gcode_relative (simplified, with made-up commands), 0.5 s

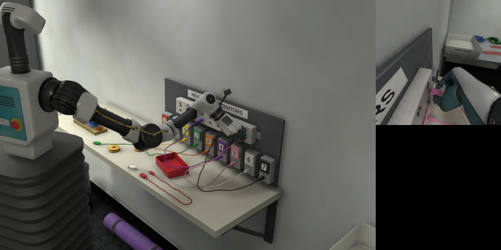R 490 -690 1064, 47 -26 -84, -52 -85 -3, 5, tips 13 33 123, 16 60 125, 7 45 63, -10 44 56, -22 42 51. Base. Camera -1076 -1069 1829, 85 34 -41, 38 -93 1

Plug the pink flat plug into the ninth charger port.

G91 G1 X2.7 Y-0.5 Z1.2 A1.2 B0.7 C-1.5 S0.0
M100 (thumb) 1.3 -0.2 0.5
